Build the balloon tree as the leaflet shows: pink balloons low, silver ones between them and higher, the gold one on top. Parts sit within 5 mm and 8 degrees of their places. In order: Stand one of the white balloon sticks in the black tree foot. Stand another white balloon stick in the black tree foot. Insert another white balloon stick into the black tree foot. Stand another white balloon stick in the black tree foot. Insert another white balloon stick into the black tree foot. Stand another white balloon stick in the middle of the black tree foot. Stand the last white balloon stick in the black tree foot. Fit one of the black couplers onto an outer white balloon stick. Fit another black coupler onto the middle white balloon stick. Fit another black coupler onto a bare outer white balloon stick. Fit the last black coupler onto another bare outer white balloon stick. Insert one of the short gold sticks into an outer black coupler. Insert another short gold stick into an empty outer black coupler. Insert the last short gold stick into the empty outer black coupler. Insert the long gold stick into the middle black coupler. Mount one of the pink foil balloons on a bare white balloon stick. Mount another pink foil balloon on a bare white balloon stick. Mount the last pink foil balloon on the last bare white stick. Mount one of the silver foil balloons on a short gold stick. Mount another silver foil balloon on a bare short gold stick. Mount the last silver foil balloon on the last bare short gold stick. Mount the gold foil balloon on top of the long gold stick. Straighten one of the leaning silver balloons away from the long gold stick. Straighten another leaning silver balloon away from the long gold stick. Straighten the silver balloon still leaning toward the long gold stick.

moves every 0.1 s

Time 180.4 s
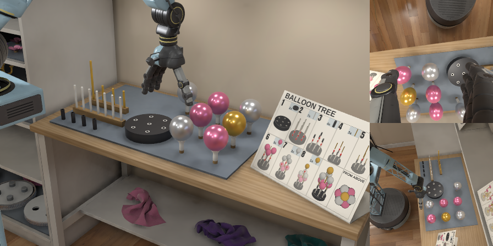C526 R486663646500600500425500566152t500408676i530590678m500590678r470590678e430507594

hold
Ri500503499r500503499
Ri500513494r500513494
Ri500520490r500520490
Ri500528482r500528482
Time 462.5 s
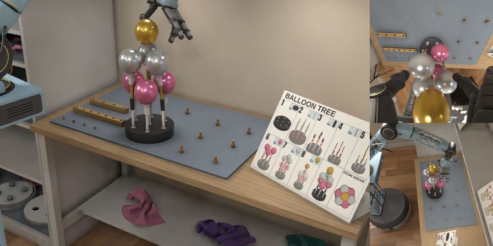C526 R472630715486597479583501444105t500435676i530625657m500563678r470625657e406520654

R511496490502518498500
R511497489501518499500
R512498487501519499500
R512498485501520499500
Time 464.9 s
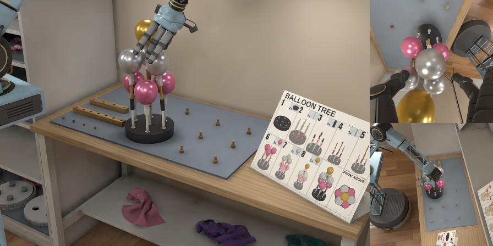C526 R474636686460590515464500407105t500435676i530625657m500563678r470625657e411511638

hold
hold
hold
R500504500501500498500t500504500m500497500
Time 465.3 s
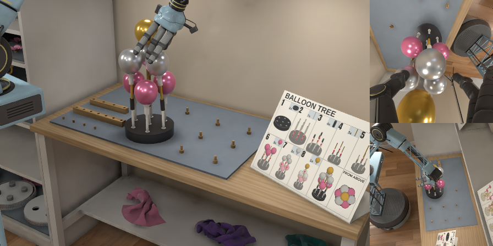C526 R474636686460590515463500407105t500435676i530625657m500563678r470625657e411511638

R500508500502500496500t500507500m500494500
R499510500503500495500t500510500m500490500
R499510500503500494500t500501500m500498500r500499501
R499511500503500494500t500503500i500496503m500494500r500494505
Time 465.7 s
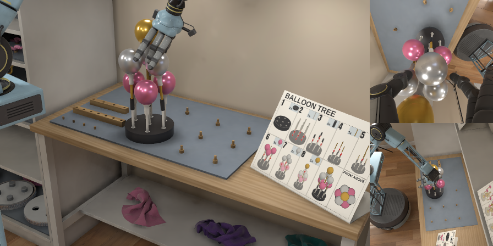C526 R474640686467592519464506407092t500441676i530625657m500556678r470624657e410510637

R499512501502500495500t500497500i500500499m500499500r500500499
R500514501501500497500t500502500i500501499m500496500r500501499
R500514500t500503500
R500511500t500505500
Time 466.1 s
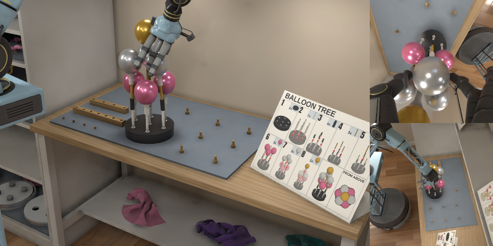C526 R474645686470593521464509407089t500441676i530625657m500554678r470624657e410510638

R500507500t500499500m500500499
Rt500502500i500498502m500495500r500498502
Rt500501500i500499500m500499500r500501500
Rm500498500
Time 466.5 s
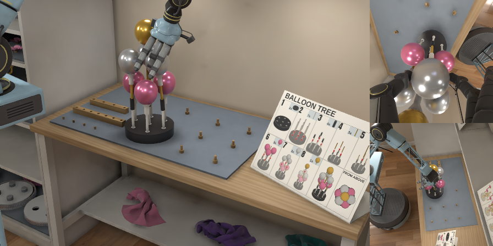C526 R474647686470593521464509407085t500443676i530623658m500552678r470625657e410511639

Rt500504500i500498502m500494500r500497503
Rt500505500i500494505m500492500r500493506
Rt500505500i500492506r500491507
Ri500492506r500493506
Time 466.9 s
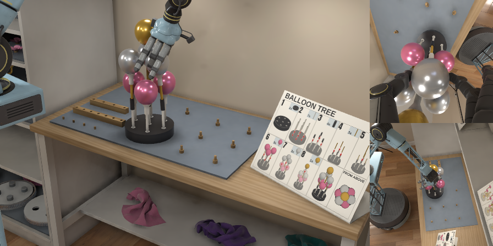C526 R474647686470593521464509407082t500444676i530618662m500550678r470617663e410511639

Rt500504500i500492506m500496500r500498502
Rt500502500i500495504m500498500r500503497
R502499501499500501500i500498501m500499500r500505496
R504498503497500502500t500501500i500503498r500505496
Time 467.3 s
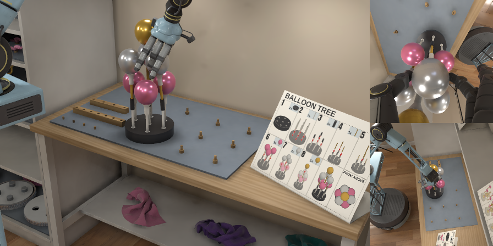C526 R474647687469593520464508407082t500444676i530612667m500550678r470616664e410511639

R506499505496500504500i500505496m500499500r500502498
R507499506496500504500i500506496r500501499
R508500506497500504500i500505496r500502498
R508499507497500505500i500504497r500503497
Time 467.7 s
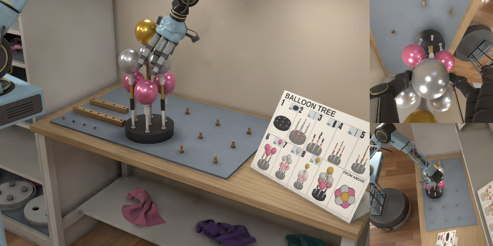C526 R477646689464592515464501407083t500444676i530618662m500550678r470618662e413516643

R508500507497500505500i500503497m500500499r500503497
R509501507497500504500i500503498r500503498
R508501506497500504500
R507500505497500504500m500499500r500501499
